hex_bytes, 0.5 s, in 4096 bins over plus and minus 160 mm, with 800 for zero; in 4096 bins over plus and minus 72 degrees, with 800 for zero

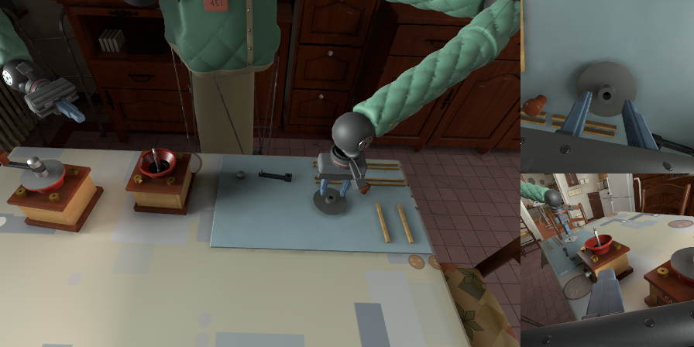R -458 531 650, 82 22 -53, -54 0 -84, 0. L 217 654 518, 0 100 0, -100 0 2, 42. Base. Camera 716, 2 75 66, 100 -3 0

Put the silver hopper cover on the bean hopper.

800800800800800800FFB8047F89578008008009DD800800800
